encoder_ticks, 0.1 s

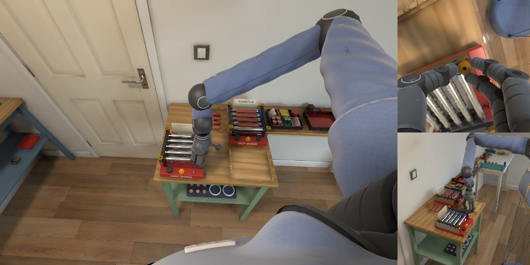R joints 90 41 -117 126 -68 -17 40, 548 -190 123, 1 0 -100, -66 75 -1, 15, tips 0 -22 176, 15 20 178, -15 12 178. Torso joints 883. Base. Head -19 51. Camera 129 -31 873, 59 -20 -78, -33 -94 0
3067,2515,716,3477,1277,1860,2508,15,0,-22,176,15,20,178,-15,12,178,883,0,0,2048,1831,2626

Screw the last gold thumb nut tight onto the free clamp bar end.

3077,2508,699,3476,1288,1861,2228,13,0,-21,176,15,19,178,-15,12,178,884,0,0,2048,1831,2626
